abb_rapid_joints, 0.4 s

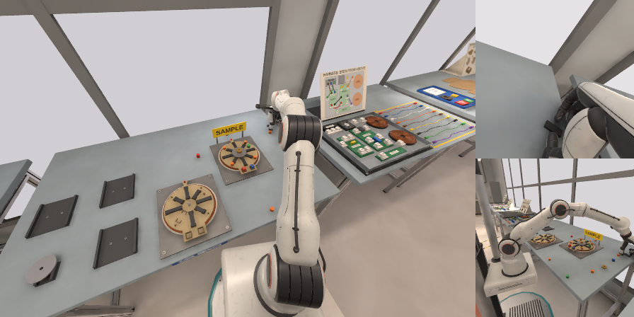R joints 14 48 61 -17 39 0, 863 -198 -2, 0 -1 -100, 94 -34 0, 12, tips 25 43 154, 25 90 156, 9 62 105, -14 57 94, -30 55 84. Torso joints 424. Base. Head -8 47. Camera 21 144 631, 68 -10 -73, -14 -99 0
MoveAbsJ [14.3,48.4,61.1,-16.8,39.1,-0.2], vmax, fine, tool0;
g_MoveTo 11.7;
Set_thumb [24.7,42.9,154.3];
Set_index [24.8,89.8,155.9];
Set_middle [9.1,61.9,105.4];
Set_ring [-13.7,56.9,93.8];
Set_little [-30.1,55.5,84.2];
Set_torso [424.3];
Set_base [0.0,0.0,0.0];
Set_head [-8.0,46.9];

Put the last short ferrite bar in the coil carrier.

MoveAbsJ [14.3,48.6,60.8,-16.8,39.5,-0.3], vmax, fine, tool0;
g_MoveTo 2.7;
Set_thumb [24.2,49.9,154.3];
Set_index [24.9,84.2,156.8];
Set_middle [9.0,61.9,105.5];
Set_ring [-13.6,56.5,93.4];
Set_little [-29.8,55.4,84.2];
Set_head [-7.9,47.0];
